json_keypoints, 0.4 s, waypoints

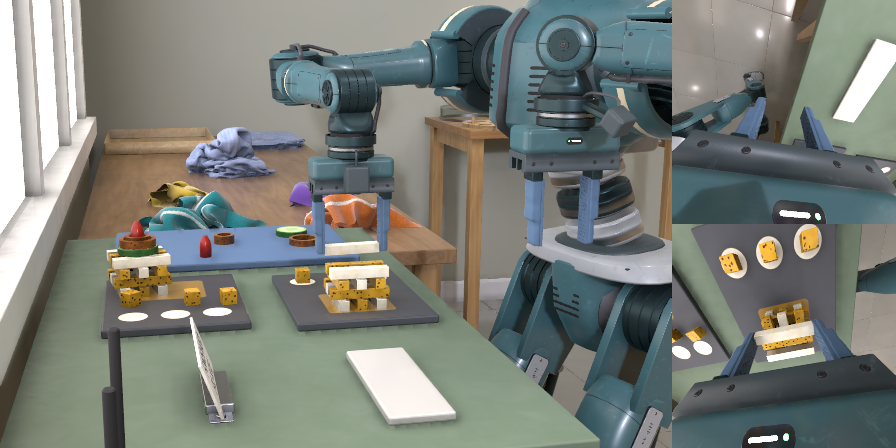R 404 -6 90, -1 1 -100, -97 26 1, 77. L 309 316 157, 0 0 -100, 97 -25 0, 50. Base. Camera 999 1126 382, -44 -87 -20, -89 45 0
{"right": {"points": [405.1, -6.8, 210.2, 450.9, -18.8, 89.8, 357.4, 6.5, 90.6]}, "left": {"points": [309.0, 315.9, 277.3, 342.4, 307.1, 157.2, 274.8, 324.9, 157.4]}, "base": [0.0, 0.0, 0.000]}

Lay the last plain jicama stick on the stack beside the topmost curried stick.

{"right": {"points": [406.1, -7.4, 191.6, 450.2, -18.6, 70.9, 358.5, 6.2, 72.4]}, "left": {"points": [309.2, 315.9, 277.3, 342.6, 307.1, 157.2, 275.0, 324.9, 157.4]}, "base": [-0.1, 0.2, 0.000]}
